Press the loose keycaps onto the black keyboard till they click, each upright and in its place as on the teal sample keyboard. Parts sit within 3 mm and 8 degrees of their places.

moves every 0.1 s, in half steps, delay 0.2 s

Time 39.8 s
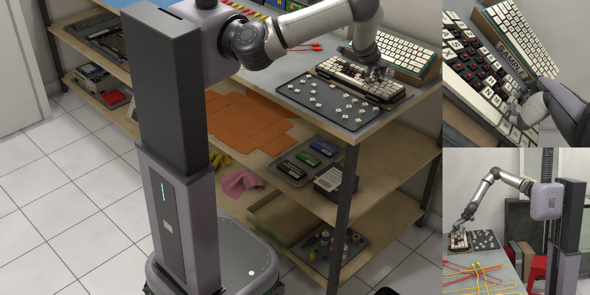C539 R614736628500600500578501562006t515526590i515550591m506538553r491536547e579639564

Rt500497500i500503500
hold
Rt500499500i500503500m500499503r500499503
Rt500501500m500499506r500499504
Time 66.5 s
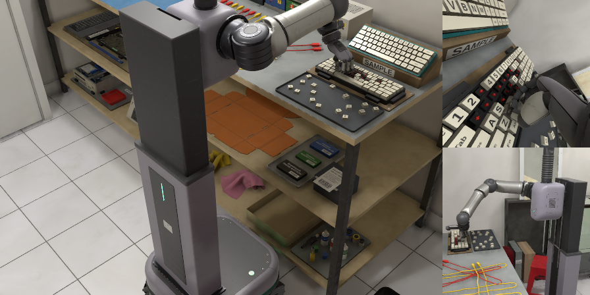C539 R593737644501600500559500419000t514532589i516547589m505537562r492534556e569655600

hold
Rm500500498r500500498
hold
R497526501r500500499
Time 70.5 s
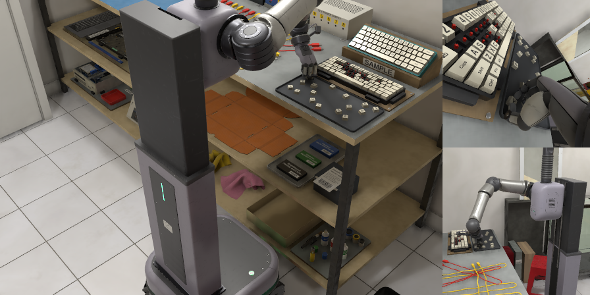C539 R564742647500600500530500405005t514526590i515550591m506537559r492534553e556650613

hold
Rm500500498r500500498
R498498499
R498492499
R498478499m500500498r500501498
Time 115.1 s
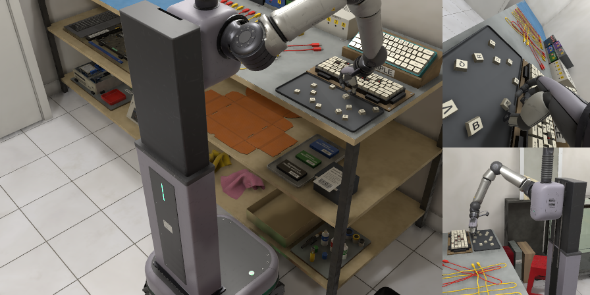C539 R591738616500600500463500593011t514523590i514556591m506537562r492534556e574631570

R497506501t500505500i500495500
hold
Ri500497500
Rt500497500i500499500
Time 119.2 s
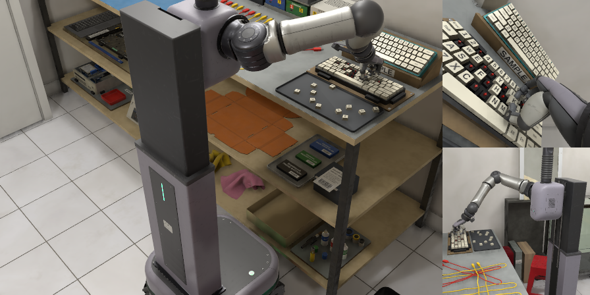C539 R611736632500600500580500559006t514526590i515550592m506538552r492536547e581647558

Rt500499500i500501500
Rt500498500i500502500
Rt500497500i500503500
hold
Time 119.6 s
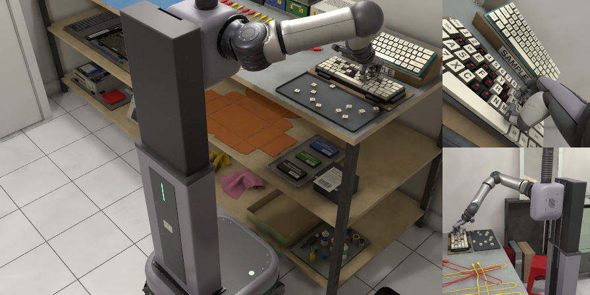C539 R611737632500600500580500560006t514526590i515550592m506538552r492536547e581647559

Rt499500500
Rt500501500
Ri499501500
hold
hold
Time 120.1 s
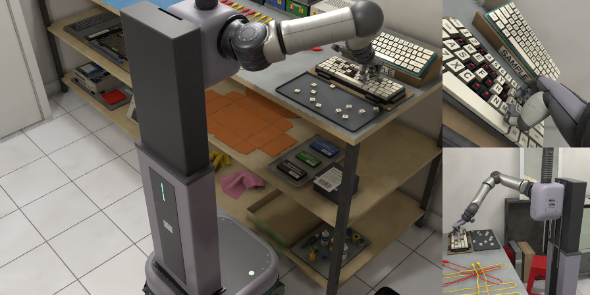C539 R611737632500600500580500560009t514524590i515553591m506538552r492536547e581647558

R496492499
R497486497500502500500t500504500i500497500m499499510r500498508
R497486497t500505500i500496500
Ri500495500
R497496501i500496500
Rm500500501
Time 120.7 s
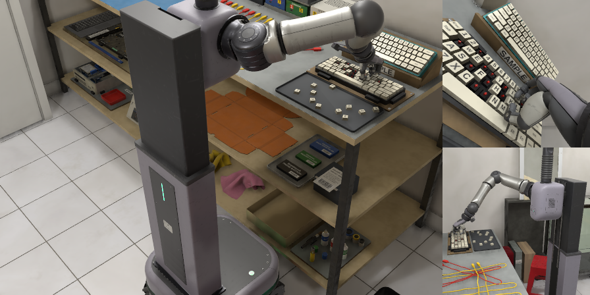C539 R611735631500600500581500559005t514527590i515552591m505536559r492534553e581646558

Rt500502500i500498500
Rt500498500i500499500
Rt500500499i500498499m500500499r500500499
Rt500502500i500499500m500501500r500500501
Rt500502500i500498499m500500499r500500499
Rm500500499
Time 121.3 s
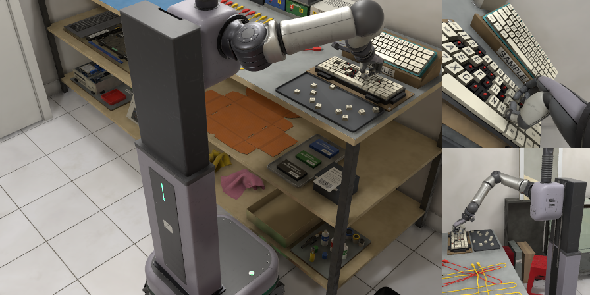C539 R611735631500600500581500559001t514529590i515548592m505536562r492534555e581646558

R498500499t500501500i500501500m500500501r500500501
Ri500501501r500500501
R498502499
R497502501
R497502501
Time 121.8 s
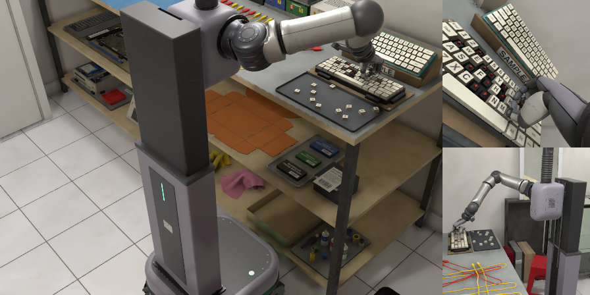C539 R611735631500600500581500559000t514531590i516548592m505536562r492534555e581646558

R497502501
R497506501
R497512501
R497518501
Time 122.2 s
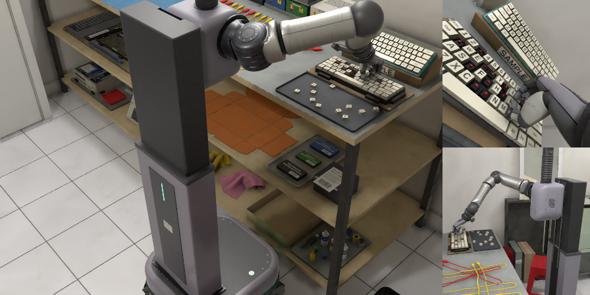C539 R611736631500600500581500559000t514531590i516548592m505536562r492534556e581646558

R496526499
R494530498t500500501
R497534497t501499501i500500501m500500499r500500499
R497534497m500500498r500500498
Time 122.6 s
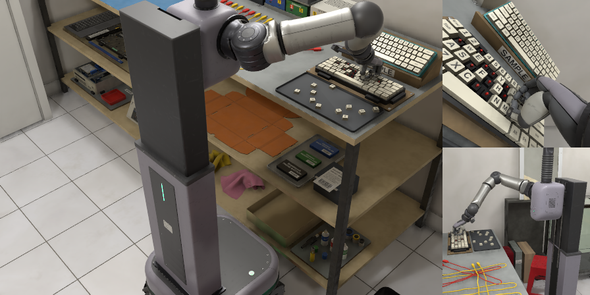C539 R611737632501600501581499559000t514532589i516546590m505536562r492534556e581648559

hold
Rm500500498r500501498
hold
hold
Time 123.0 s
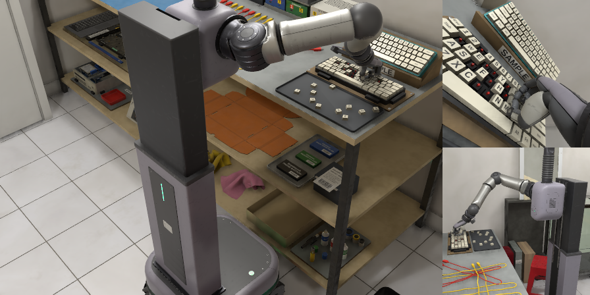C539 R611737632501600502581498559000t514532587i516546589m505537560r492534553e582649559

R497514497t500499503i499501503
R497498497t500495503i499505503m500500501r500499501
R497484497t500492504i498508503m500500502r500499502
R496472492497496501500t500490504i498509503r500499503
R490466475500480500500t500493501i498509502m500500502r500500502
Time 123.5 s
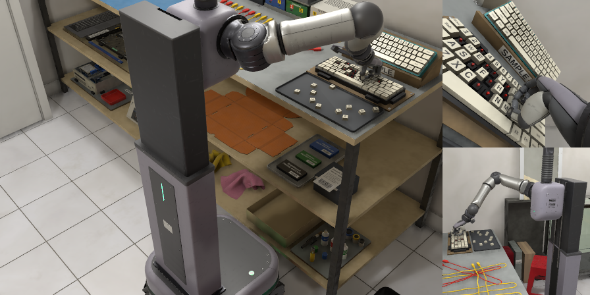C539 R611737631500600500581500559000t514531588i516547589m505537560r492534553e581648558

R483468453500460500500i499504500
R474480431500440500500i500501500
R468492418499426502500
R464502417499424502500
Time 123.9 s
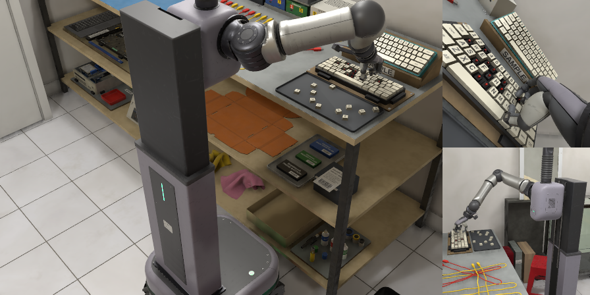C539 R609732626500600500571500570011t514523590i514557592m505537562r492534556e580644552

R474498425501434498500
R484492433501444496500
R486492438501450498500
R481496440499450502500
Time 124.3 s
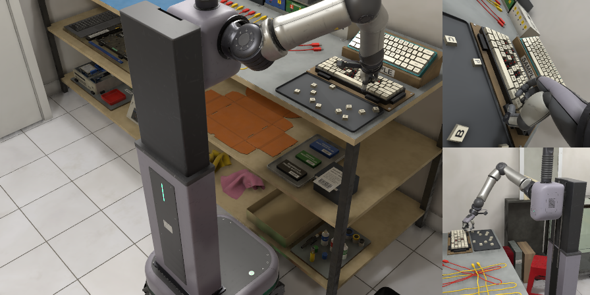C539 R604732612500600500535500594011t514523590i514556592m505536562r492534556e575632549

R478498432499444502500e493490519
R475500427499438502500e499498504
R476502438499446502500
R481506457497462501500
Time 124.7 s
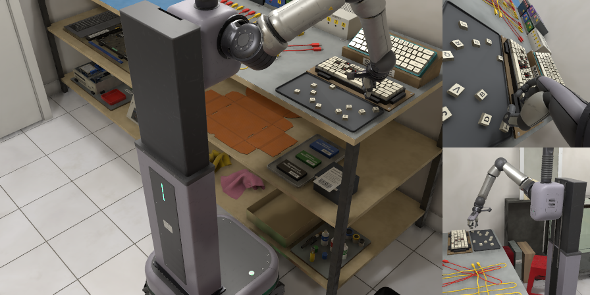C539 R602731600500600501503499600011t514523590i514556592m505536562r492534556e571624559

R490506480498480499500
R496504494
hold
R497500501
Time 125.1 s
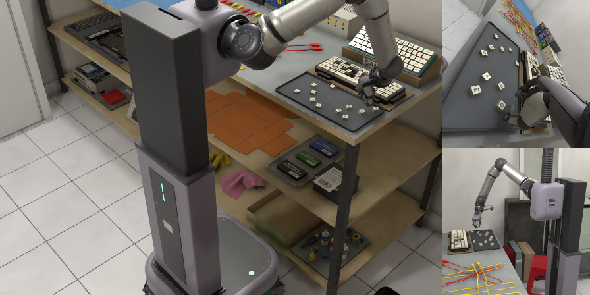C539 R599732593500600500480500598011t514523590i514556592m505536562r492534556e572625559

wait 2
R497522501
R497542501
R497552501
R499542502
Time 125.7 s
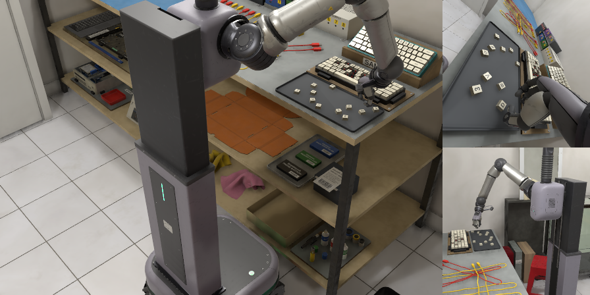C539 R599733593500600500480500598011t514523590i514556592m505536562r492534556e572625559

R499528502
R497514501t500504500i500496500
R497506501t500505500i500495500
Ri500495500
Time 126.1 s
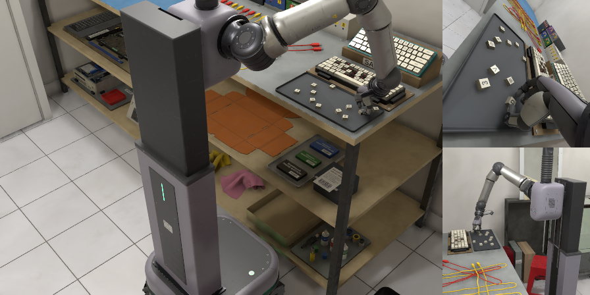C539 R599742593500600500480500598011t514523590i514556592m505536562r492534556e576632559

Ri500497500
Rt500497500i500499499
Rt500499499i500497498m500500499r500500499
Rt501502498i501495497m500500497r500500497
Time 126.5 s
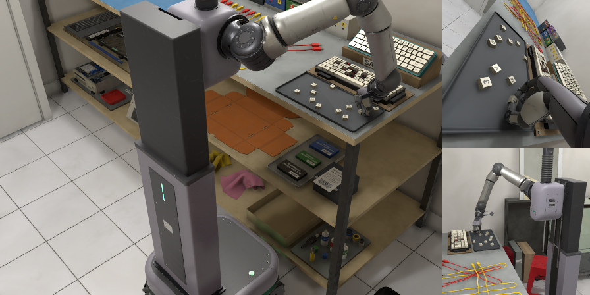C539 R599742593500600500480500598005t514527591i515552592m505536562r492534556e576632559

Rt501506497i501493497
Rm500500497
Rm500500497r500500498
Rr500500498
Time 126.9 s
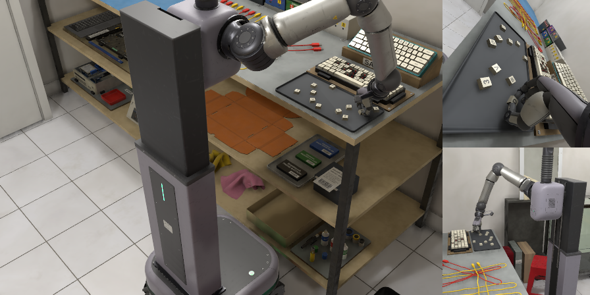C539 R599742593500600500480500598006t515525590i515550591m505537560r492534553e576632559

Rt500506498m500500497r500500498
Rr500500498
hold
R498498499m500500498r500500498
R498496499502500501500
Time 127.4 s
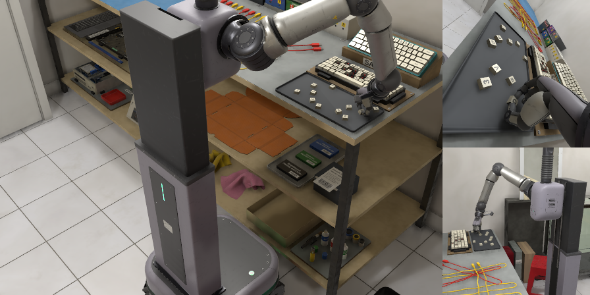C539 R599742593500600500480500598005t515526590i515550591m505537556r492534551e576632559

R498490499
R498476499m500501498r500501498e492484493
R499460504500504500500e485470495
R498448518500522500500
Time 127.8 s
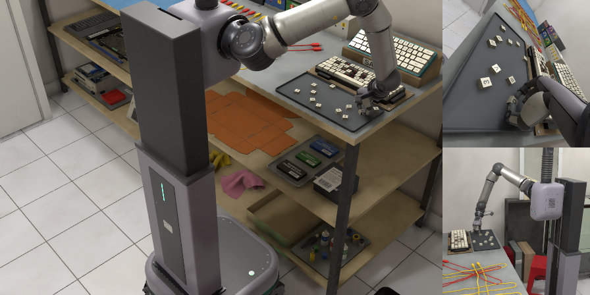C539 R599742593500600500480500598005t514526590i515550591m505537554r492534549e576632558

R497444531500540500500
R496458535500546500500r500501500
R495478530500540500500
R496494524500534500500
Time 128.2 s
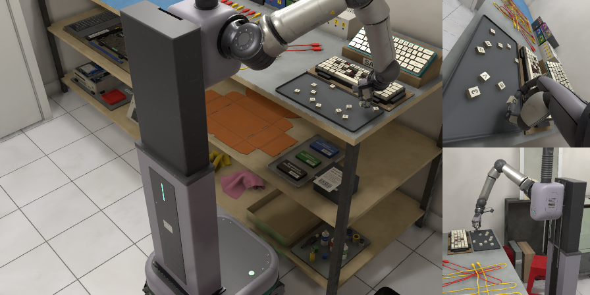C539 R599734595500600501491499600006t514526590i515550591m505538553r492535547e572626557

R498498523500532500500
R498498523500532500500
R496498524500532500500
R493500525500530500500
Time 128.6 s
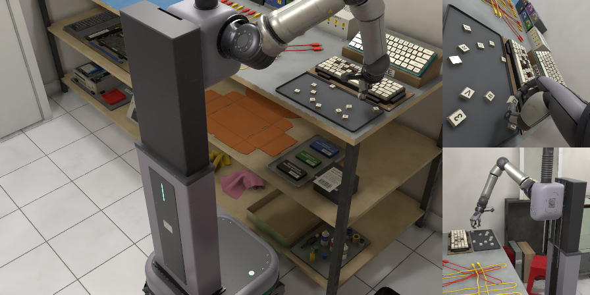C539 R599732600500600501515499599006t514526590i515550591m505538553r492536547e571623553

R490502528499532502500e511618351
R493500531499540502500e510636367
R499496532498550499500e508614420
R504494536499556497500e512570479
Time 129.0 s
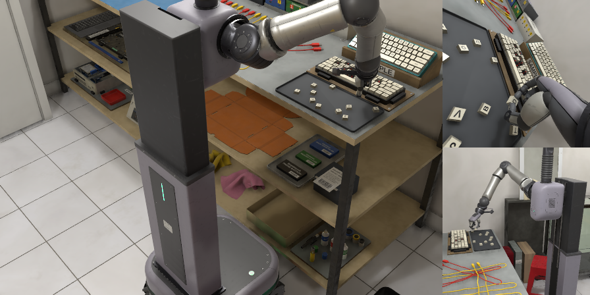C539 R598732605499600500533500594006t514526590i515550591m505538553r492536547e572633537

R502496541499560497500
R499496557501576498500
R498498571501598498500
R495498585501612498500
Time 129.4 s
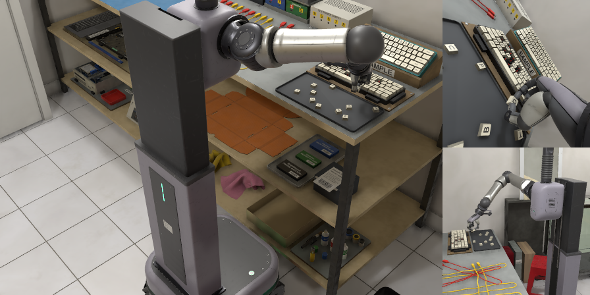C539 R598732611499600500561501579006t514526590i515550591m505538553r492536547e575648529

R493498591501618498500
R491498590501620498500
R492498586501620498500
R490498586501620498500e476536666
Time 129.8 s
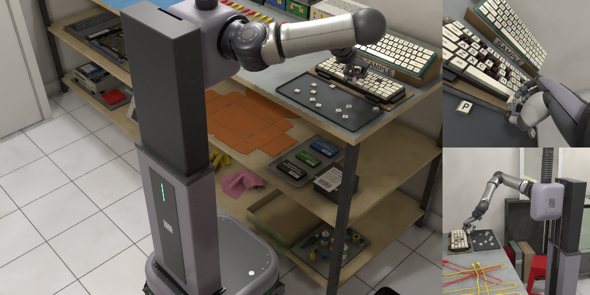C539 R597732624499600500596501528006t514526590i515550591m505538553r492536547e581647553

R488498585501616498500e465548651
R487498576500604500500e458550629
R490498562500586500500e456546605
R495502543500560500500e464538570
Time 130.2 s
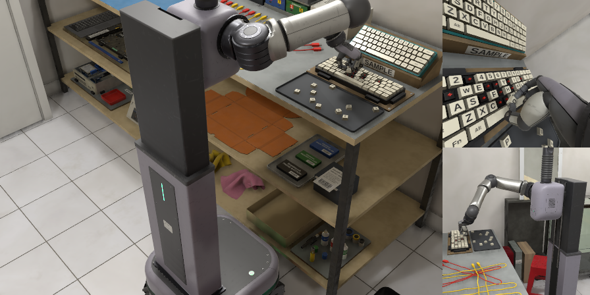C539 R596732640500600500590500456006t514526590i515550591m505538553r492536547e578652583

R497504525501536498500
R500504511501516498500
R499502504
hold
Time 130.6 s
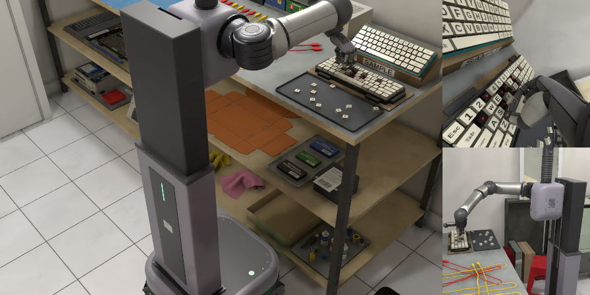C539 R595732649500600500563500423006t514526590i515550591m505538553r492536547e571659598

R498500499
hold
hold
hold
R498506499500502500500
